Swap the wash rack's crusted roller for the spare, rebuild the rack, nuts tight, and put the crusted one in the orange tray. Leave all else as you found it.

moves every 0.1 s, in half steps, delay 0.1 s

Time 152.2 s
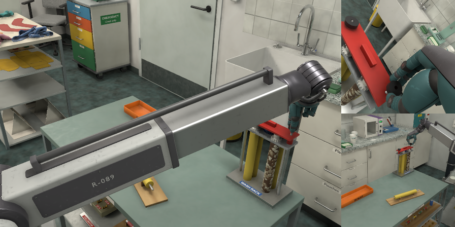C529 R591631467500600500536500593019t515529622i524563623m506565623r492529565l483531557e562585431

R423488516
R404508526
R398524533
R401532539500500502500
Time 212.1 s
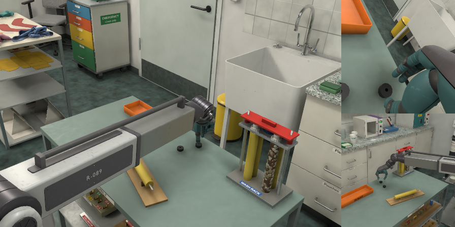C529 R533688538500600500531500595038t514521622i524575623m506574623r492530576l482531567e514633490

R541412456500518500500l500501502
R541412454500516500500l500501502
R541412454500514500500l500500502
R543414452500514500500
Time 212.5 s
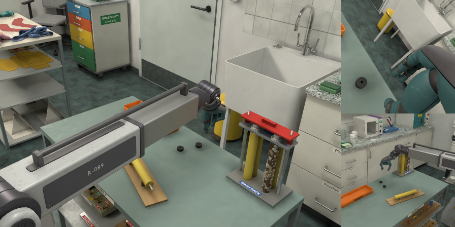C529 R541669529500600500543500590039t514521622i524575623m506574623r491531578l482532569e517617482

R546416451500514500500
R549418447500512502500l500500501
R549420447500512502500
R550424443498512500500
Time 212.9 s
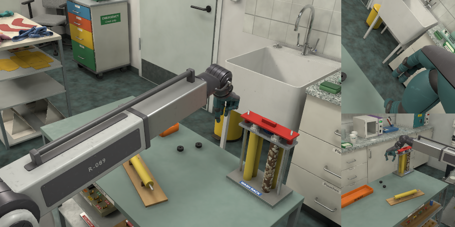C529 R551651518499600501552500586039t514521622i524575623m506574623r491531578l482532570e524601473

R550426441498512500500
R555428438500512500500
R557434437500514500500
R558442433500514500500
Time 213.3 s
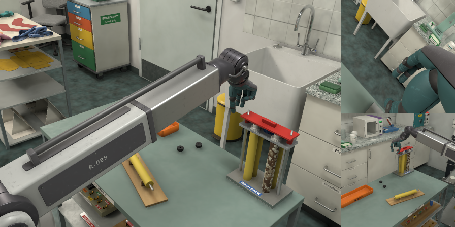C529 R561636505499600501559500581039t514521622i524575623m506574623r491531578l482532570e531588463

R561448430500516500500
R566464425498520500500
R566482425498522500500
R550506440500522502500
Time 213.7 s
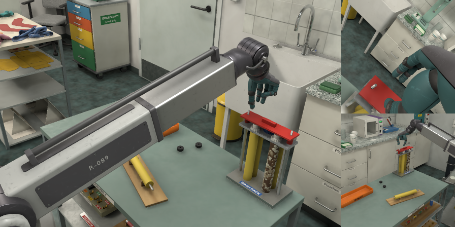C529 R574626490500600500570500572039t514521622i524575623m506574623r491531578l482532570e539581452

R533520460500520502500
R517522479498512500500
R506516493
R500508500
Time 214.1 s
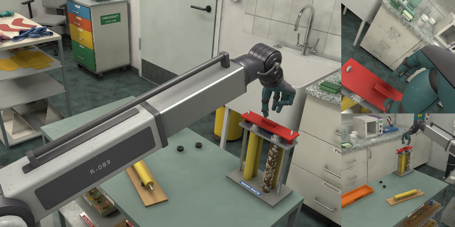C529 R580630482499600500577501563039t514521622i524575623m506574623r491531578l482532570e541584449

hold
hold
R502500498
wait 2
Ri500497499m500498499
R500508500t501504500i500495499m500496499
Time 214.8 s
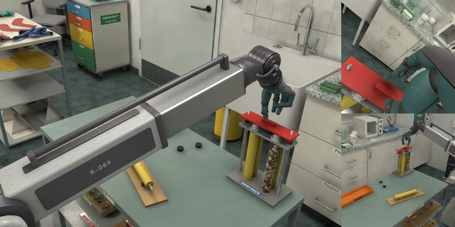C529 R580630482499600500577501564038t514521622i524574623m506574623r491531578l482532570e541585449

R500518500502500500500t501503500m500497500r500500499
R502528500t501508499i499495500m500496500r500499497l501500498
R502532500t500501500i500501500m500499500r500500499l500500501
R500524500t500502500m500499500l500500501
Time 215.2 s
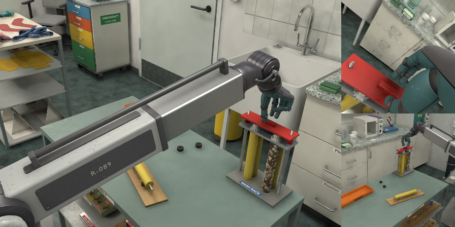C529 R579636483499600500577501564028t515526621i523569623m506569623r492531577l482532569e541590449

R500512498t500499500i500501500m500501500
Rt500499500l500501501
R502502498
hold
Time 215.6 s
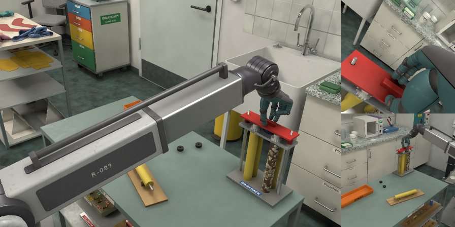C529 R579637483499600500577501564030t515525622i523570623m506570623r491531578l481532570e541591449

hold
Rt500501500i500501500m500499500
Rt500504500i500498500m500495500
hold
Rt500504500m500495500
Rt500503500i500497500m500495500
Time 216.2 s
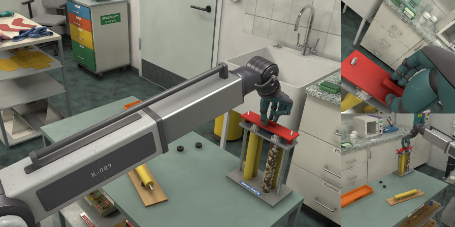C529 R579637483499600500577501564022t515529622i523568623m506565623r491531578l481532570e541591449

Rt500503500m500495500
Rt500503500m500495500
Rt500503500i500497500m500495500
Rt499503500m500495500
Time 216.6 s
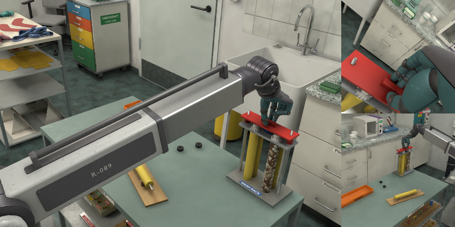C529 R579637483499600500577501564015t516532622i523565623m506560623r491531578l481532570e541591449

Rt499503500i500497500m500495500
Rt500504501i500497500m500500499
Rt500499500i500497500m500501499
Ri500497500
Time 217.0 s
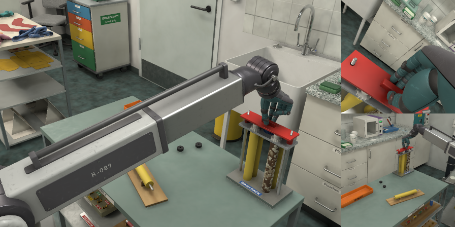C529 R579637483499600500577501564011t515534622i523562623m507560623r491531578l481532570e541591449

Ri500496499
Ri500496499
hold
Rt500504499i500502500m500498499l501500500
Rt501510497i499499500m499496498r500499497l501499498
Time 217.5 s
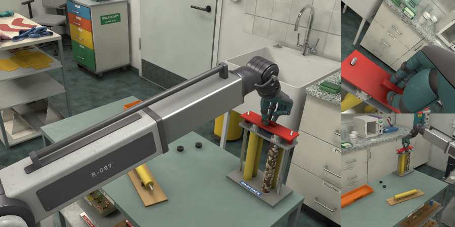C529 R579637483499600500577501564011t515534622i524559622m507559622r491531578l482532570e541591449

Rt502515495i499496499m499493497r500499496l502499496
Ri499494499m499493497r500499496
Rt501512496m500492497r500499496l502500496
Rr500499496l502499496
R500496498t501512496i499494499m500491497r500499496l501499496
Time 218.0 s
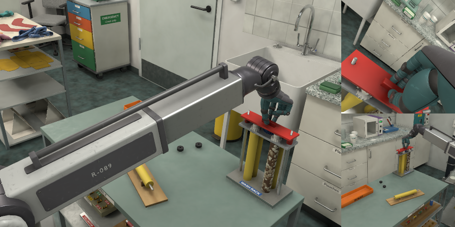C529 R579637483499600500577501564008t515536621i523559622m506559622r492530574l483531565e541591449

R500490498r500499496l501499496
R502480498t501513495r500499496l501500496
R502470498r500499496
R500460498r500499496l500500498
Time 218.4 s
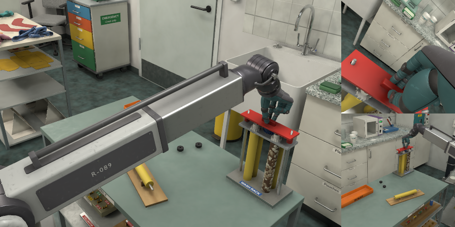C529 R579635483499600500577501564007t515536621i523558622m507558623r492529569l484530560e541588449

R500458498r500500496l500500498
R502460498
R502464498
R503476497r500500497l500501500
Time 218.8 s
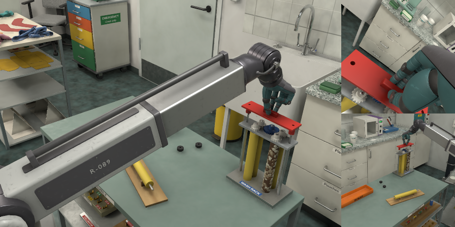C529 R580626483499600501577500564007t515536621i523558622m507558623r492528566l483530557e541581449

R500486498
R502492498
hold
hold
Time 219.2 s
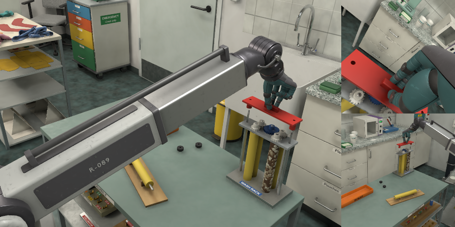C529 R580623483499600500577501564007t515536621i523558622m507558623r492528564l483531557e541579449

R500500498
hold
hold
R500490498
R493484496
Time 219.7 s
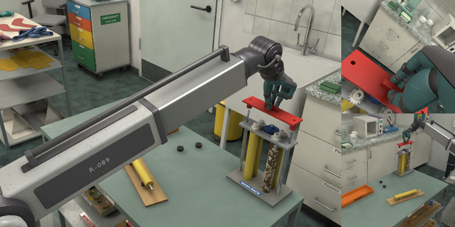C529 R579623483499600500577501564007t515536621i523558622m507558623r492528564l483531557e541579449

R461506489
R432538483
R422564483
R427576488
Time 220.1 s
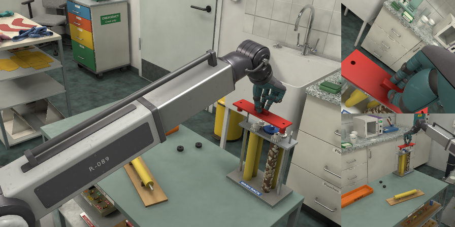C529 R567629480499600501577500563007t515536621i523558622m507558623r492528564l483531557e529585446

R432584493
R436586494
R437590496
R441590499
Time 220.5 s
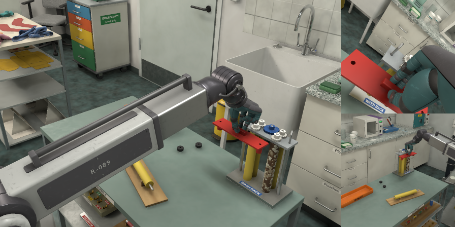C529 R553648480499600500577500564007t515536621i523558622m507558623r492528564l483531557e515601444

R442590501500500500500
R444592502
R446596502
R450596505498498500500
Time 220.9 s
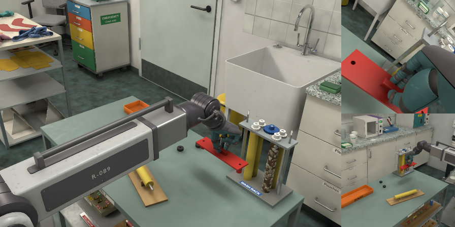C529 R540668481500600500577500563007t515536621i523558622m507558623r492528564l483531557e503618444

R454596506498498498500
R458594505
R475574503
R491550502500498500500
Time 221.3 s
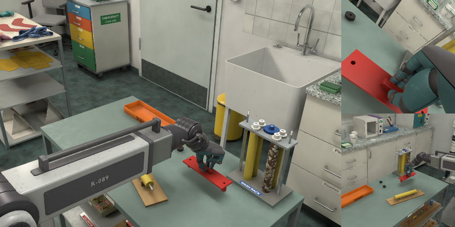C529 R531689482501600500577499564007t515536621i523558622m507558623r492528564l483531557e495634445

R500528500
R502514498500500500500
hold
hold
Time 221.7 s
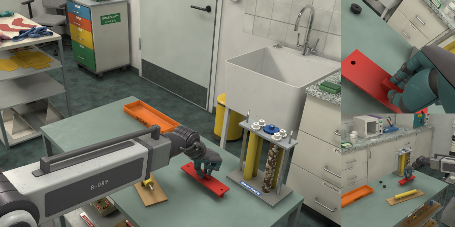C529 R531692482501600499576499564007t515536621i523558622m507558623r492528564l483531557e495637445

hold
R500500498
R500502498
R502506498
R502508498
R502510498
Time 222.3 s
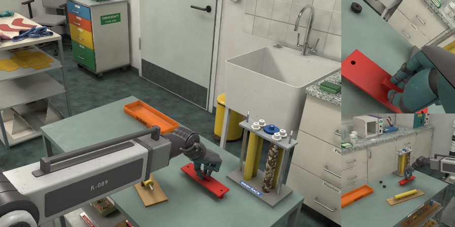C529 R531693482501600499576499564007t515536621i523558622m507558623r492528564l483531557e495638445

R502510498
R502498498i500496499m499491495
R502498498
hold
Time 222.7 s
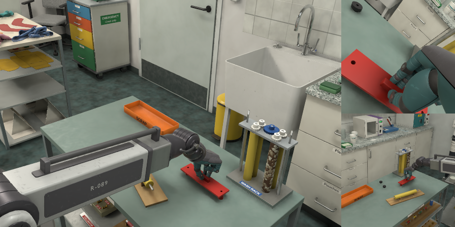C529 R531693482501600499576499564007t515536621i524558622m506558622r492528564l483531557e495639445

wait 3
Rt500511496i499497499m499493497
Rt500505499i500499500m500497499r500500499
Rt500499500i500501500m500501500r500500499
Rr499500500
Ri500501500r499500500
Rt500499499i500501500m500501499r500500499
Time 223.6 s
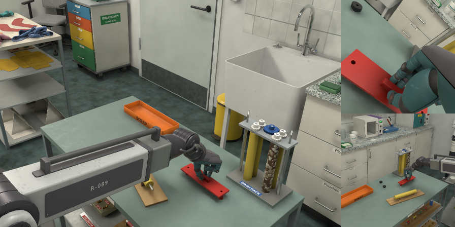C529 R531693482501600499576499564011t515534622i524560622m506559623r492528565l483531557e495639445

R502492498t500498500i500502501m500502500r501500500
R503480497t500493500i500507501m500507500r500500503l500500502
R508460492t500491501i500510501m500510501r499501506l500500504
R518440484t500494500i500508500l500500509
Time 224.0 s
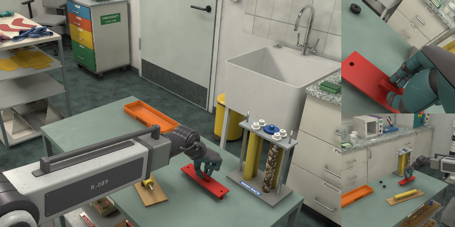C529 R532689482501600499576499565023t515528622i524566623m506566623r492529568l483531559e495635444

R532422474t500497500r499503506l500500505
R544414467t500499500r500502505l500501508
R554412467r500501503
R560412470r500501503l500501506
